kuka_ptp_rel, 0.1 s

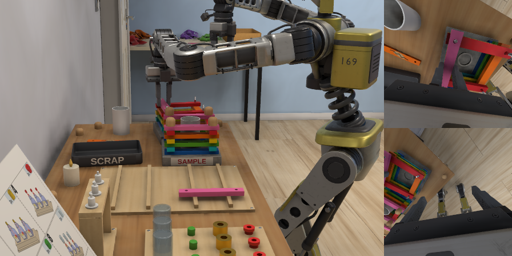R joints 104 20 -84 97 -76 99 -101, 402 -30 243, 0 0 -100, 0 -100 0, 110. L joints 78 41 -74 90 81 -98 -1, 493 212 113, 0 0 -100, -74 -67 0, 21. Torso joints 367. Base. Camera -416 1614 509, 48 -83 -28, -87 -50 1

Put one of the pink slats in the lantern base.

L: PTP_REL {A1 -0.12, A2 0.00, A3 -0.03, A4 -0.03, A5 -0.09, A6 0.12, A7 -0.04}
L: GRIP(0.0)
